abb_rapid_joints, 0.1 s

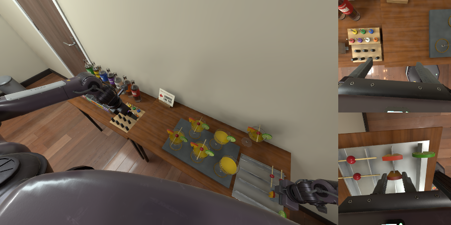R joints 59 81 -118 87 -31 -2 23, 272 -507 52, 0 0 -100, -96 28 0, 37. L joints 64 76 -81 106 -58 -10 89, 473 342 243, 27 -13 -96, -43 -90 0, 110. Torso joints 942. Base. Camera 126 16 823, 56 14 -81, 23 -97 0
T_ROB_R: MoveAbsJ [59.0,80.7,-117.9,87.4,-31.3,-2.4,22.6], vmax, fine, tool0;
T_ROB_R: g_MoveTo 36.8;
T_ROB_L: MoveAbsJ [63.8,76.4,-80.9,105.8,-58.1,-10.3,89.2], vmax, fine, tool0;
T_ROB_L: g_MoveTo 110.0;
Set_torso [942.2];
Set_base [0.0,0.0,0.0];

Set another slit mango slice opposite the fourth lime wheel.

T_ROB_R: MoveAbsJ [61.3,84.8,-116.2,91.5,-34.8,-3.5,20.9], vmax, fine, tool0;
T_ROB_R: g_MoveTo 36.1;
T_ROB_L: MoveAbsJ [63.8,76.6,-80.9,105.9,-58.1,-10.3,89.2], vmax, fine, tool0;
Set_base [0.1,0.2,0.0];
